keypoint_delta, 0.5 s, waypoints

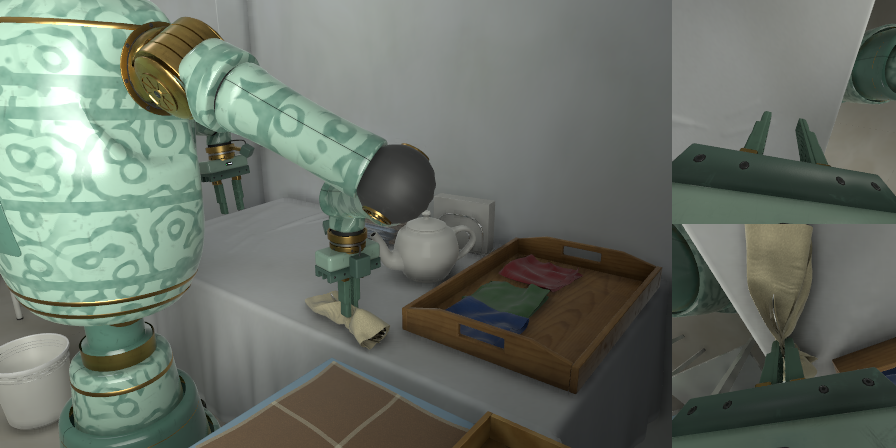R 4 453 884, -1 100 0, 81 1 58, 5. L -271 360 1266, 11 99 -9, -71 1 -70, 35. Base. Camera 495, -1 31 95, 100 5 0

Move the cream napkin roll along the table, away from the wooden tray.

R499496501497500498504500503
